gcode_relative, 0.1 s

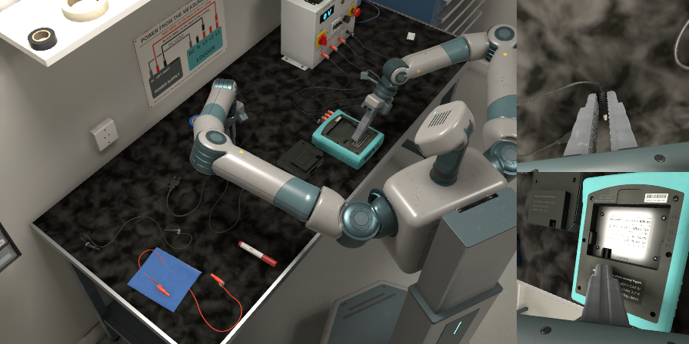R 477 -29 71, -8 51 -85, 38 -78 -50, 0. L 681 358 14, 0 0 -100, -46 89 0, 14. Base. Camera -600 790 1501, 59 -25 -77, -42 -91 -3

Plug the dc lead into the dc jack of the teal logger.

T2 G91 G1 X-0.4 Y-0.6 Z4.5 A0.0 B0.0 C0.0 S0.0
